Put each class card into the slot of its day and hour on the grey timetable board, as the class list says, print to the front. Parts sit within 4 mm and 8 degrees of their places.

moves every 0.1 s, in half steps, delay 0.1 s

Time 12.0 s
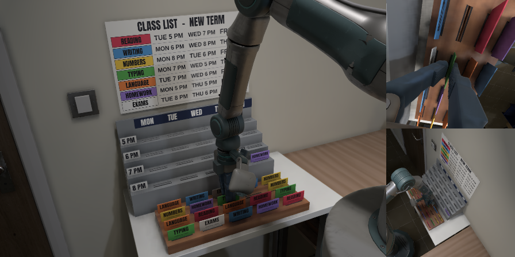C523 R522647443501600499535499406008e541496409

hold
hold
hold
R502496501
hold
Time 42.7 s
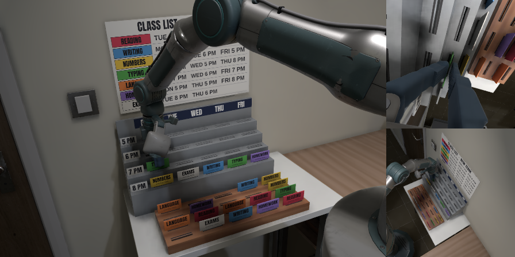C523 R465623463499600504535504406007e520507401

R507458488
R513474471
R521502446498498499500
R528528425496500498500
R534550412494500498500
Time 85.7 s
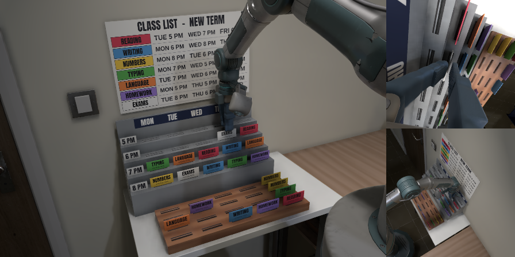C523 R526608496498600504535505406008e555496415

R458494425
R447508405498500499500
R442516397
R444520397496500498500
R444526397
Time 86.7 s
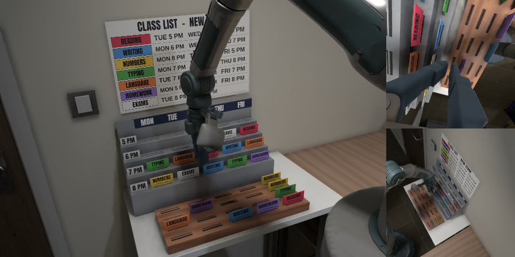C523 R501618450501600502536502407008e538481398

R449542402
R448546403497500501500
R449550406496500500500
R454554415
R462560427
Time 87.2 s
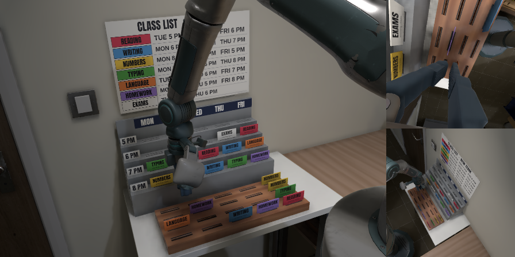C523 R487630426501600500535500406008e525484390

R475562448
R487560475
R497550497
R500538504
R500522504
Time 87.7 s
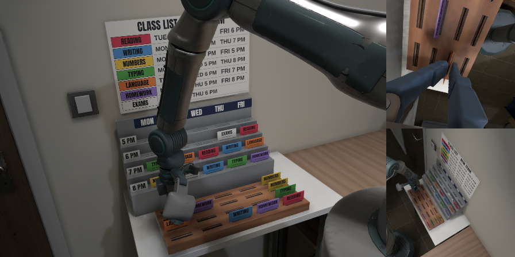C523 R482645417501600499535499406008e516495389

R502510501500500500500
hold
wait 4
R504496502
hold
hold
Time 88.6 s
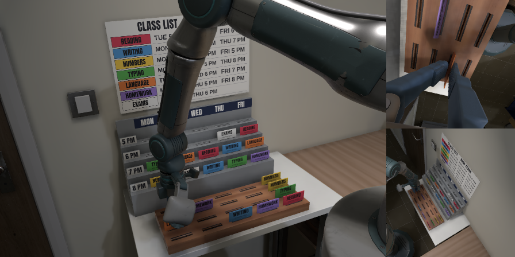C523 R482647418501600499535499406008e515498390

hold
R503498499500500500492
hold
hold
hold
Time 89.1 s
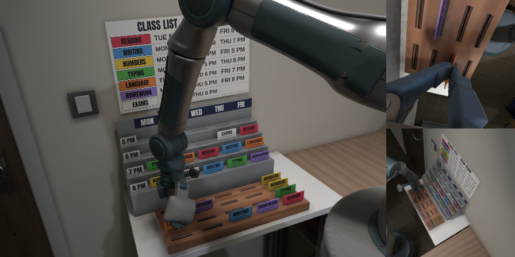C523 R482647418501600499535499406001e515498390

R503494499
R503478499
R504456500
R507436505
R509428515
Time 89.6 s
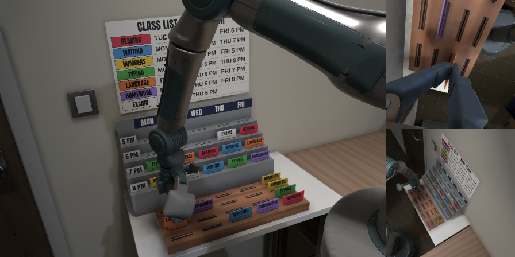C523 R482642418501600499535499406001e516495389

R516424538
R526424561500500500500
R533428580502500501500
R536434588
R536440592504500502500
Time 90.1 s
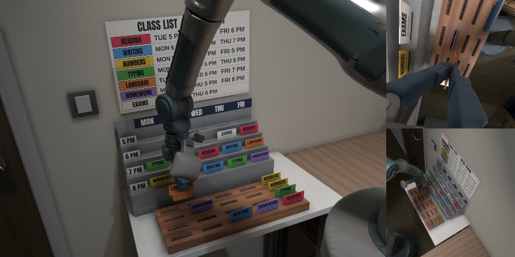C523 R488624432500600500535500406001e526483390

R536444594
R537450595504500500500
R538454597504500500500
R537458601
R536462603504500500500
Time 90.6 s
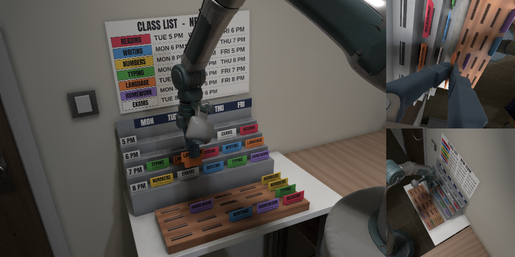C523 R496611456499600502535502406001e536481397

R534468602
R532474601504500502500
R529488593504500502500
R523498582
R512506558
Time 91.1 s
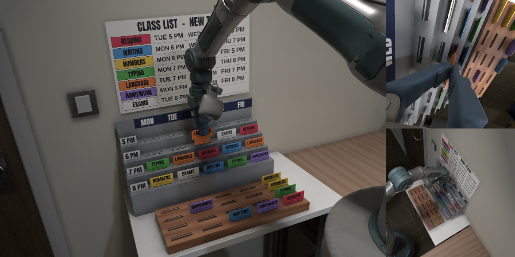C523 R504606482499600503536504407001e543490407

R505508535
R501506513
hold
hold
hold
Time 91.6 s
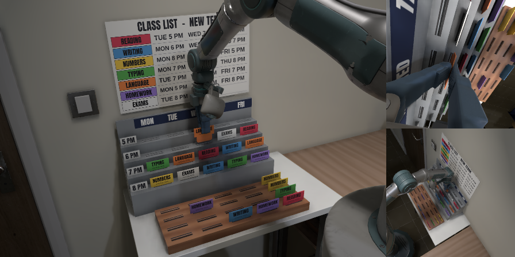C523 R505607489499600504535504407001e544497411

hold
hold
R500498496
R498498495
hold
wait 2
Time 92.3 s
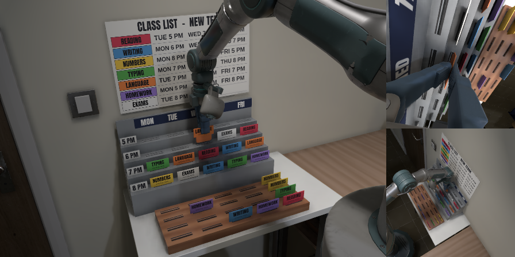C523 R505607489499600504535504407001e544496411

R501504498
R501512498
R501518498
R501518498
R501520498
R501522498
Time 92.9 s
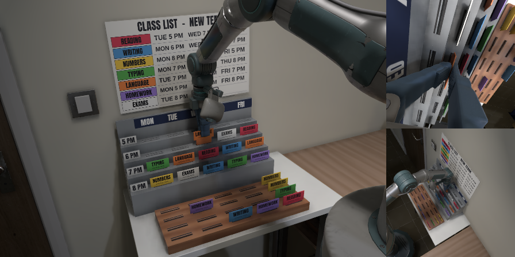C523 R505611489499600504535504407001e543499412

R501514498
hold
hold
R502498496500500500510
R502498496500500500503
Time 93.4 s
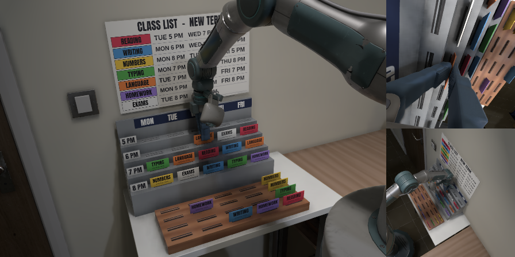C523 R505614489499600504535504406001e543501413

hold
R499496497
R500496500
R501480498
R503464497
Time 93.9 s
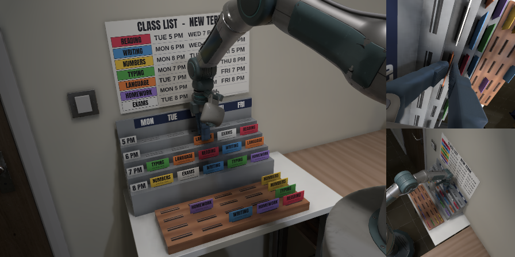C523 R505614488499600504535504406007e543500413

R512456492
R529468484
R556486476
R583508470498500499500
R598524464
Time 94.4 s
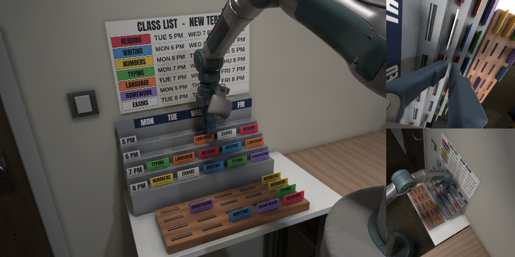C523 R513608486499600504535504406008e547492410

R601534463496500498500
R599540462
R597544463496500498500
R595550463496500498500
R593552462496500498500
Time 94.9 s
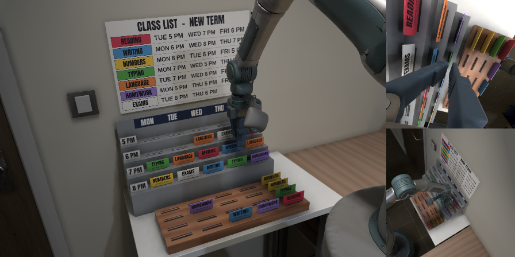C523 R538618477499600502535502406008e558486411

R590558463497500497500
R584562467497500497500
R574570471
R558574477498500499500
R532568486
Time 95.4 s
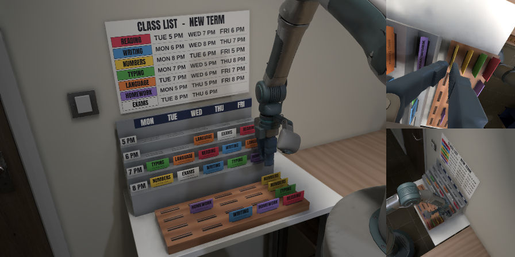C523 R559634469500600500535500407008e568490416

R511558496
R500544500
R497532501
R497514501
hold
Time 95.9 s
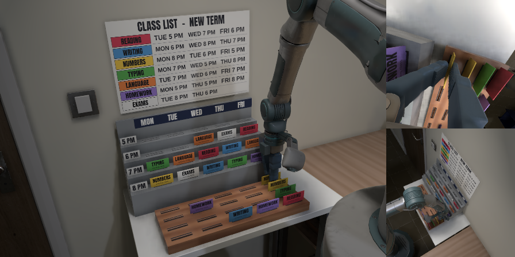C523 R562647469500600499536499407008e570500421

hold
hold
R499498497500500500492
hold
hold
hold
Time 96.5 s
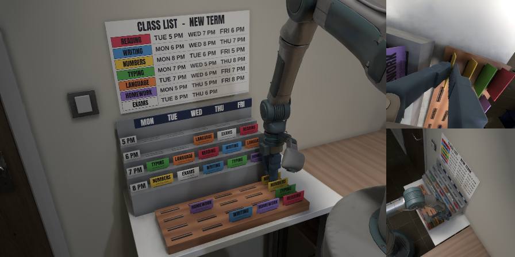C523 R562648469500600499536499407002e570501421

R502494496
R502476496
R499454497
R491434496
R479426498
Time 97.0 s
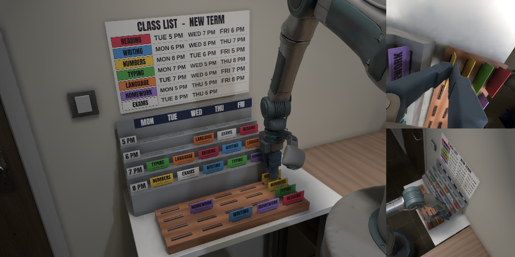C523 R562644469500600499535499406001e570497420

R452422501
R426424505
R405430507502500501500
R398436508
R395442507504500502500
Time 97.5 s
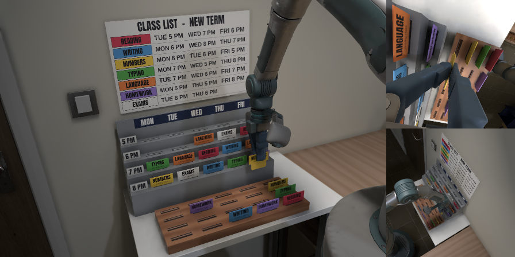C523 R548625470501600500535499406001e563486412

R394446508
R391450509504500502500
R390454511
R389460510504500502500
R388464512
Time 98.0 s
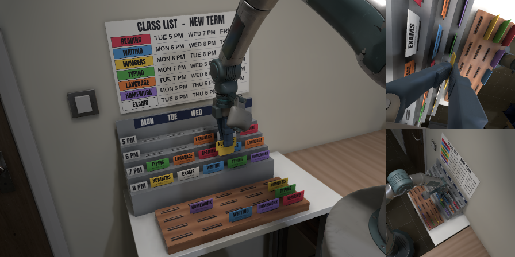C523 R521612473500600502535502406001e550484407

R387468514503500503500
R390474518
R400486520
R412496521
R440506518504500502500
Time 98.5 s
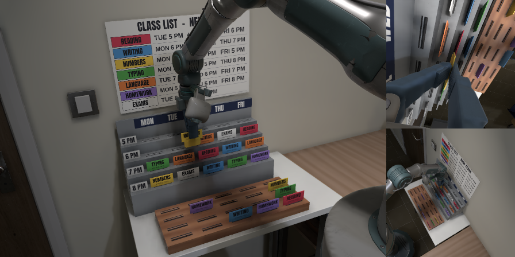C523 R492606478500600503535503406001e537493406

R466510513
R487506505
R497500501
hold
hold
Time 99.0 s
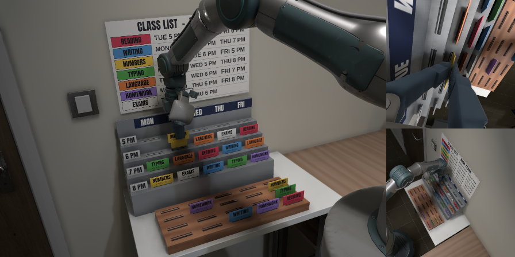C523 R483608481499600505535505406001e532501407

hold
hold
R505498498
hold
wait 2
R501504498
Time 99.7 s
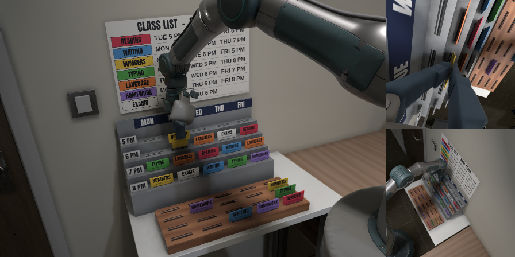C523 R484608481499600505535505406001e533500407

R501510498
R501516498
R501516498
R503520499
R503524499
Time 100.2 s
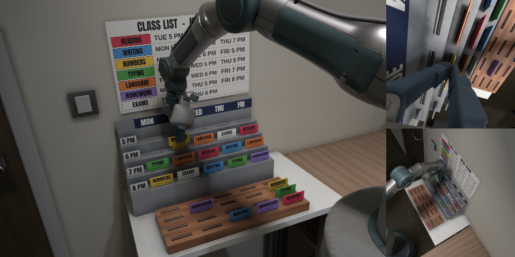C523 R483611481499600505535505406001e532502407

R503516497
hold
hold
R502496496
R502496496500498500510
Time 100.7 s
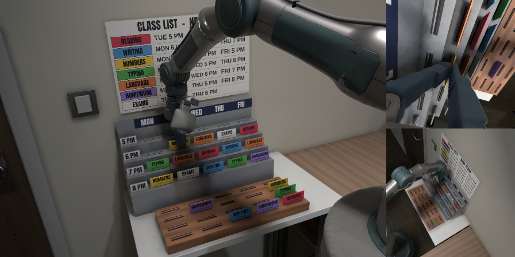C523 R483615481499600505535505406001e532504408

R502496496500498500503
hold
R499496502
R497494507
R503480499
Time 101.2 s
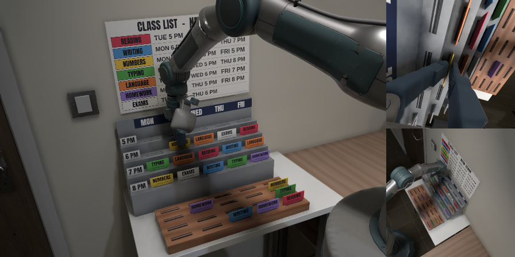C523 R483614481499600505535505407006e532504408

R504462495
R512456488
R523464473
R539482450498500499500
R555498428
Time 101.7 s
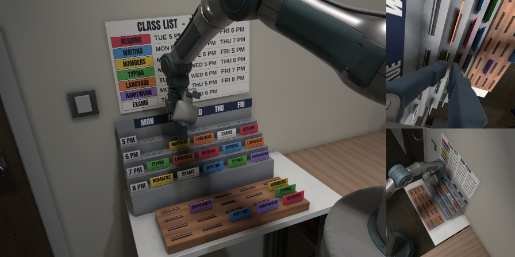C523 R486607477499600505535505407008e533497406

R567514416
R571520413498500499500
R571528413496500498500
R571532413494500498500
R570536415
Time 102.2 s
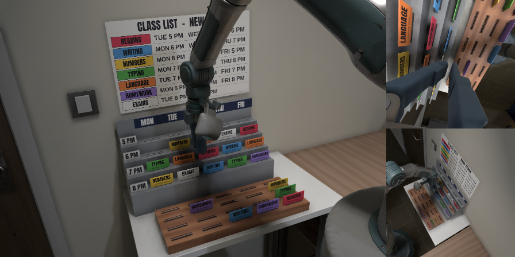C523 R503612456499600504536504407008e540480398

R567538416496500498500
R564544417496500498500
R564548417
R563554420496500498500
R559560425496500498500
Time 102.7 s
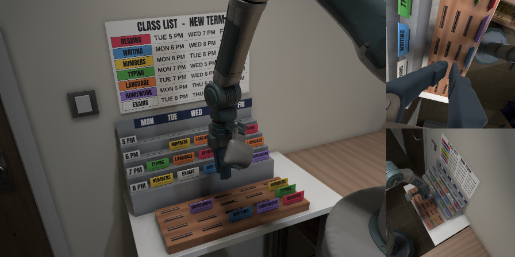C523 R520623435500600501536501407008e544475396

R551570437
R541574450496500498500
R524570471
R509560489
R499544502
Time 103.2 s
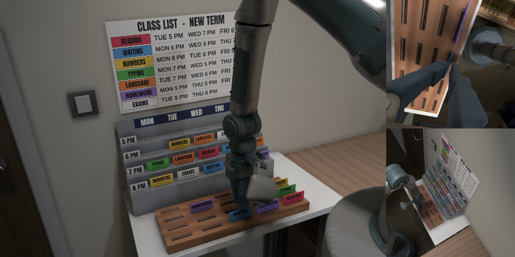C523 R530641423501600499536498407008e542483402

R498530504
R499516502
hold
hold
hold
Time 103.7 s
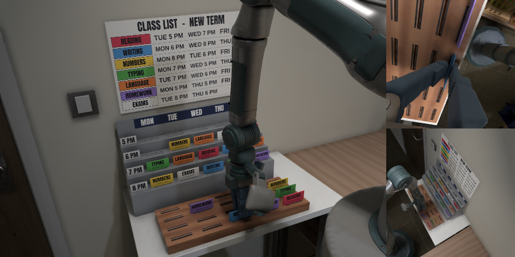C523 R529647424501600499535498407008e540490406

hold
hold
R499496497
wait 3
R500498500500500500492
hold
R501498498
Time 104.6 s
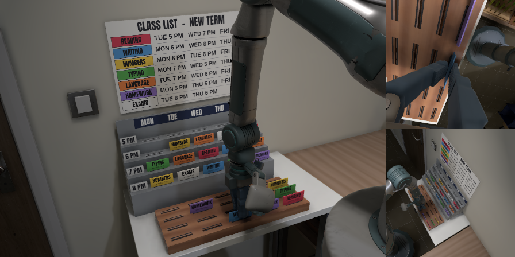C523 R529647424501600499536498407008e540490406

hold
hold
hold
R501488498
R501468498
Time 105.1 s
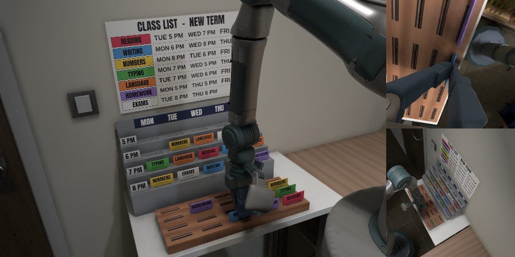C523 R529647424501600499535498407001e540490406

R501446498
R497430501
R483420510
R461416524500500500500
R442420538502500501500
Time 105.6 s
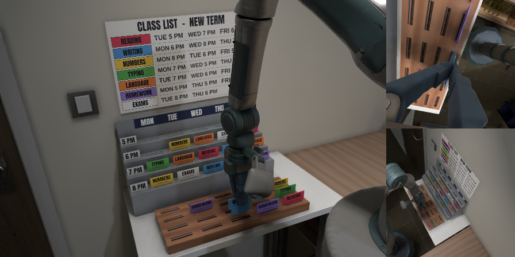C523 R528634425501600499535499407001e543479399

R430430546
R423440552502500501500
R420450554504500502500
R417456556
R416460557
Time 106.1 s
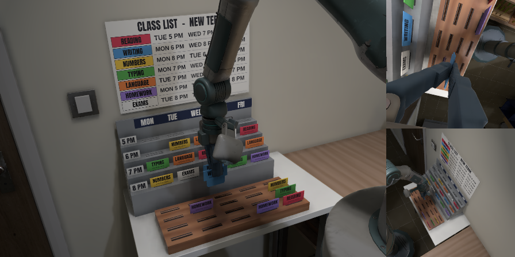C523 R510617437501600500535500406001e540474393

R415462559503500503500
R415468559
R413472560504500502500
R412476562504500502500
R414480563
